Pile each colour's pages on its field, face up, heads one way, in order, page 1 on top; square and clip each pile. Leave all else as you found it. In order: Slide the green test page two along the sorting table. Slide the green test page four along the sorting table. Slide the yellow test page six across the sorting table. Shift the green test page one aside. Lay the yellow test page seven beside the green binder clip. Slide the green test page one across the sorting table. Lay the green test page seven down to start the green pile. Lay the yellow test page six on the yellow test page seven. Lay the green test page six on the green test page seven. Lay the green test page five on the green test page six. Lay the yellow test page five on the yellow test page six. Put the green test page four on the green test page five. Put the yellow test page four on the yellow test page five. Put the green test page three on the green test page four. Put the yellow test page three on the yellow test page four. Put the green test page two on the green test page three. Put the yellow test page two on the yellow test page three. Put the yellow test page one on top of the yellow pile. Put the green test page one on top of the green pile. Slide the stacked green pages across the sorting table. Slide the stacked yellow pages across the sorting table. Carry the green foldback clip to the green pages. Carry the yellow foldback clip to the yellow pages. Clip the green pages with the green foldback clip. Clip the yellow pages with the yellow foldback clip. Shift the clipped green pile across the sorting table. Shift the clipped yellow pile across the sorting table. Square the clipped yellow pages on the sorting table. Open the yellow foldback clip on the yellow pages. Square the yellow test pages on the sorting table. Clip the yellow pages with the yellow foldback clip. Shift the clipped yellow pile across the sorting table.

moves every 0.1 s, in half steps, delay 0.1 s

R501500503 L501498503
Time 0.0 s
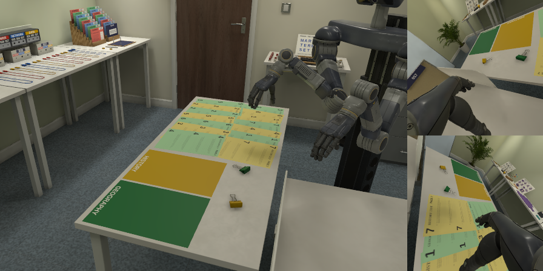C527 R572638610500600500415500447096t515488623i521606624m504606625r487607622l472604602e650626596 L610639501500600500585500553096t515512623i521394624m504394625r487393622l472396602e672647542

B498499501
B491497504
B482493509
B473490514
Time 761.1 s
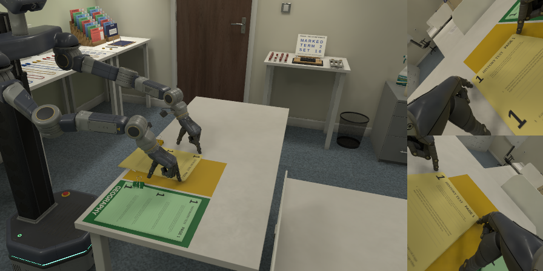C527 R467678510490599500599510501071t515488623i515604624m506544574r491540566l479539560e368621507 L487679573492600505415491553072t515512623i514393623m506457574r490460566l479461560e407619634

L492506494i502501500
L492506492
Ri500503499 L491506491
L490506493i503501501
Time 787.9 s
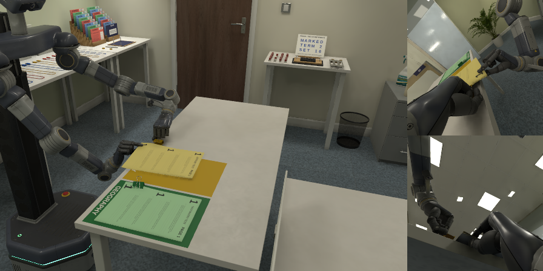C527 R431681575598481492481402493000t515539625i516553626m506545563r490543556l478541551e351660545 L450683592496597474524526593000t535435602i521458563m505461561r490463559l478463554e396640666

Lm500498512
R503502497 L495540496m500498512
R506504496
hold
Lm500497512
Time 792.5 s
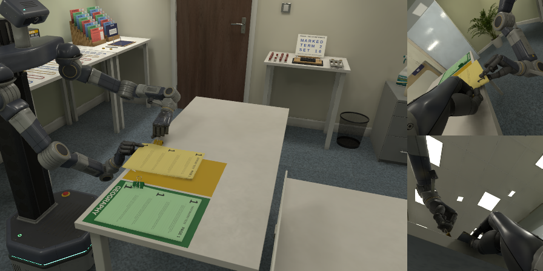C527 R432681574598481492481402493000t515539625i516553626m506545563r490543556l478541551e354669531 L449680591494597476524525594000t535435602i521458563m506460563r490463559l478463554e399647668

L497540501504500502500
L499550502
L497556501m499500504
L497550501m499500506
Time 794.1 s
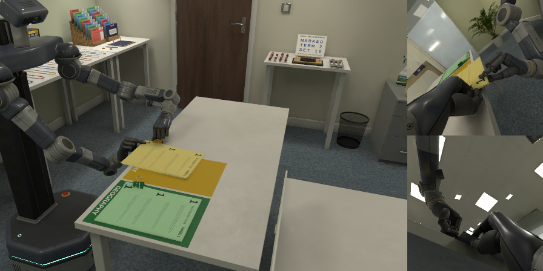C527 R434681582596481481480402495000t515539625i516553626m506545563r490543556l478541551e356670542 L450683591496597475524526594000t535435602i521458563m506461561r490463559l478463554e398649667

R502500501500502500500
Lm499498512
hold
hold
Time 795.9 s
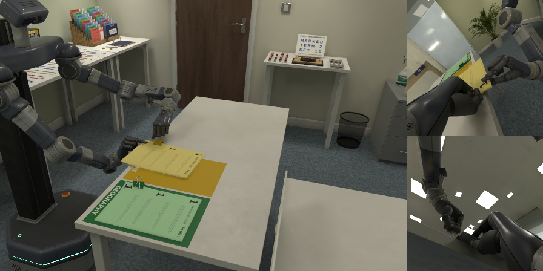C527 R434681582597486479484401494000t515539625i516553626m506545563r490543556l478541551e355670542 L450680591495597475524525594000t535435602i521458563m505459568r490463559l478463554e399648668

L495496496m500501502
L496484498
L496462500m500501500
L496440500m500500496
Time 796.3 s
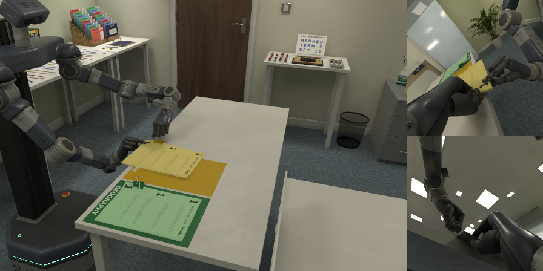C527 R434681582597486479485401493000t515539625i516553626m506545563r490543556l478541551e355670541 L450679591494597477524524594000t535435602i521458563m505460570r490463559l478463554e400646668

L498432499m500500494
L498436499
L496458498e510476502
hold
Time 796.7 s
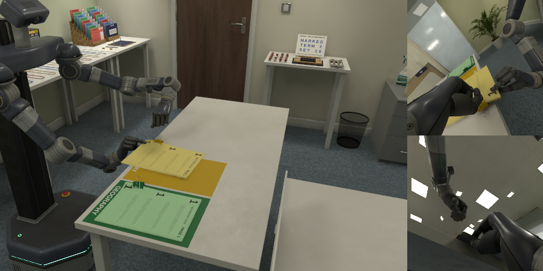C527 R434681582597486479485401494000t515539625i516553626m506545563r490543556l478541551e355670541 L450665591494597477524524594000t535435602i521458563m505460565r490463559l478463554e402641669

hold
hold
hold
hold
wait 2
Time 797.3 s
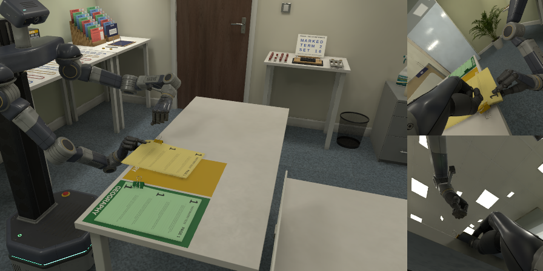C527 R434681582597486479485401494000t515539625i516553626m506545563r490543556l478541551e355670541 L450663591494597477524524594000t535435602i521458563m505460564r490463559l478463554e402639670

hold
R494498499
hold
R496498498
R498498499
hold
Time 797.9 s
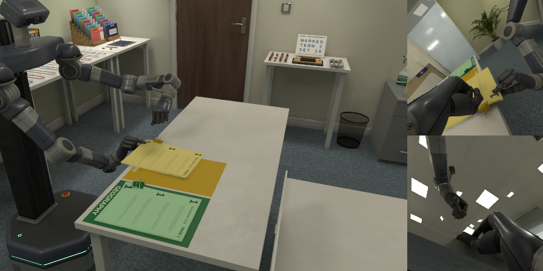C527 R434681582597486479485401494000t515539625i516553626m506545563r490543556l478541551e355670541 L449663591494597477524524594000t535435602i521458563m505460564r490463559l478463554e402639670

hold
Rt502520492i504480492
Rt502510496i502490496m500499503r500499502l500499501
Rt501496498i500505499m500500507r500498506l501498506
Rt500488499i499513499m500499510r500497509l501498505
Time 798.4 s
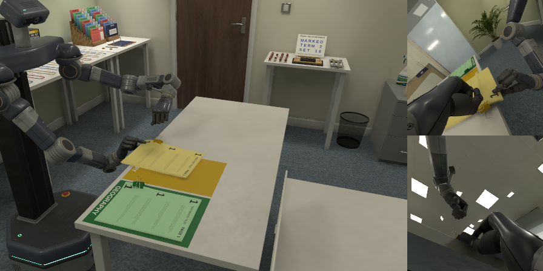C527 R434681582597486479485401494000t515539625i516553626m506545563r490543556l478541551e355670541 L449663591494597477524524594000t535435602i521458563m505460564r490463559l478463554e402639669

Rt500486499i499515499m500500508l500499504
Rt500489500r500499505l500500502
Rt500496500i499504500m500500502l500500502
hold
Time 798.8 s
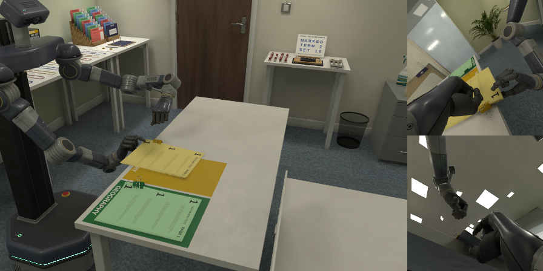C527 R434681582597486479485401494014t515526624i516567625m506544573r490540565l478539557e355670541 L449663591494597477524524594000t535435602i521458563m505460564r490463559l478463554e402639669

Rl501500502
hold
R498500499
Rl500500501
L499494502
R496500498 L502482510
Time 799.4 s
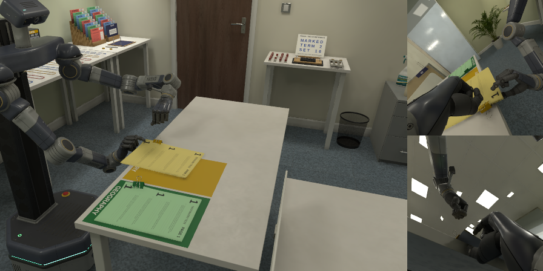C527 R434681582597486479485401494015t515526624i515568625m507544574r490540566l479539559e355670541 L450663591494597477524524594000t535435602i521458563m505460564r490463559l478463554e402639669

R494500499 L503472517
R486500502 L504470521
R475500507 L504470521
R466500507 L504468521
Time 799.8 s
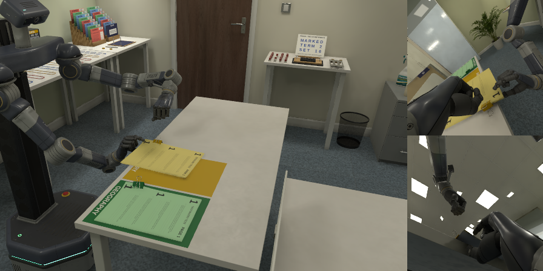C527 R433681583597486479485401493015t515526624i515568625m507544574r490540566l478539560e355670541 L451659595494597477524524594000t535435602i521458563m505460564r490463559l478463554e403637671

R461500509500500500500e480512491 L502472516
R451500511e467522490 L500484509
R451498511e463526490
R471498507e477516497
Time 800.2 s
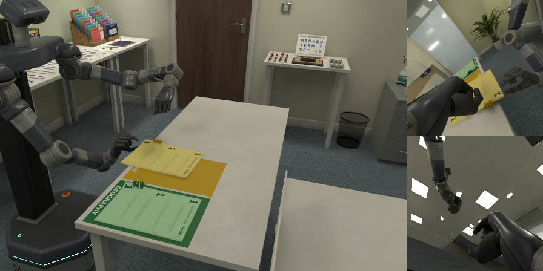C527 R424682585597487479485401494015t515526624i515568625m507544574r490540566l478539560e350673538 L452653598494597477524524594000t535435602i521458563m505460564r490463559l478463554e403634672

hold
hold
hold
hold
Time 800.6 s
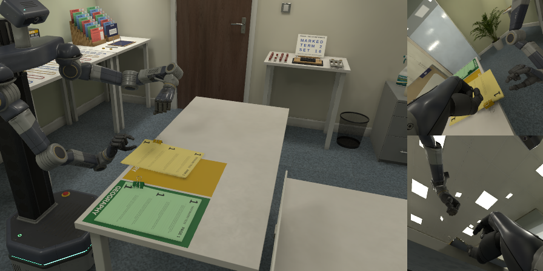C527 R421682586597487479485401494015t515526624i515568625m507544574r490540566l478539560e347675538 L452653599494597477524524594000t535435602i521458563m505460564r490463559l478463554e403634672

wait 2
R496484500502500516500t500493500i500507500e476510474 L495462502
R496466500503502532500t500485500i500515500e457516453 L492426508500498500500
R493456497504504535500t500477500i500523500 L483426523503490499500
R493458501504502535500t500474500i500526500 L474446543506482501500
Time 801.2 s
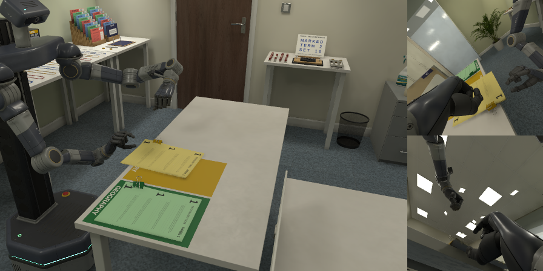C527 R420679586598499478497400492024t515520624i515574625m507544574r490540566l478539560e342677533 L451646599494597477523524594000t535435602i521458563m505460564r490463559l478463554e404630673

R495460502504502537500t500476499i500521499 L467466564510476502500e470496563
R495460502504502537500t500484498i500515498 L462480577511472500500e458500575
R495460498504502535500 L459486583511470500500e449506576
R492464494504502535500 L457488582513470501500e449504567
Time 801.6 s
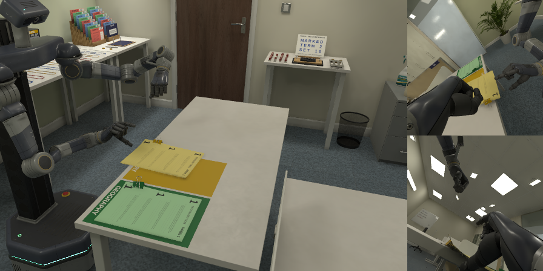C527 R419671586593527477525404489068t515490624i515603624m507544574r490540566l478539560e337679527 L445637613497598482506518598000t535435602i521458563m505460564r490463559l478463554e397629686

R491470490506502536500t500499500 L457488582513470501500e447500562
R490474483506502536500 L457486582510472502500e444498558
R489478475507502534500 L457486582510472502500
R487484470509502535500 L457486582513470501500
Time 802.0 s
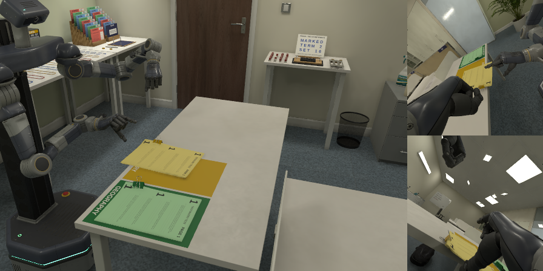C527 R418665584582552477550415485072t515488623i515606624m507544574r490540566l478539560e335680528 L436635632500600490483510598000t535435602i521458563m505460564r490463559l478463554e385630701

R483490464511502535500 L457486582513470501500
R481494459511502533500 L462488575511472500500
R483494455511502533500 L476492544508484501500e463490523
R482496457512502536500 L493496512
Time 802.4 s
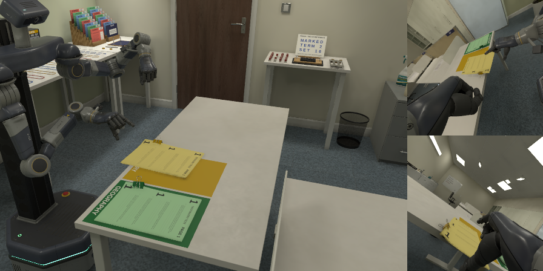C527 R414664577565574481571433478072t515488623i515606624m507544574r490540566l478539560e334681528 L427632651501600499461502592000t535435602i521458563m505460564r490463559l478463554e371629711

R484496456512502536500e524488491
R484496458511500533500e529484489 L499498497500500500500
R482496457511500533500
R482496457511502535500
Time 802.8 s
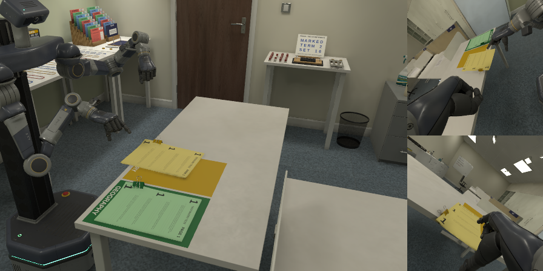C527 R410663567542590488585456472072t515488623i515606624m507544574r490540566l478539560e337679527 L426632652500600500459500591000t535435602i521458563m505460564r490463559l478463554e370628712

R484496458511502535500
R485498460511502535500
R485498465510502531500e532470473
R489494471508500526500e538442425
